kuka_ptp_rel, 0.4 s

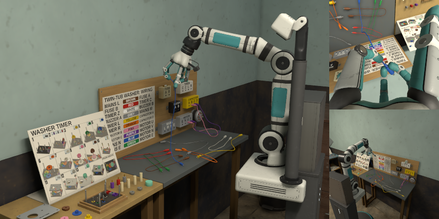R joints -6 -11 90 5 73 -11, 532 71 422, 45 13 -88, 85 25 47, 19, tips 0 -17 132, 111 -36 131, 11 14 132, -11 14 132, -111 -36 131. Torso joints 528. Base. Camera -268 1811 721, 42 -88 -22, -90 -43 0

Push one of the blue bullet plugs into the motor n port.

PTP_REL {A1 0.62, A2 1.11, A3 -7.85, A4 -5.31, A5 -0.85, A6 10.92}
GRIP(4.3)
SET_middle({middle_x -1.1, middle_y -0.8, middle_z 0.6})
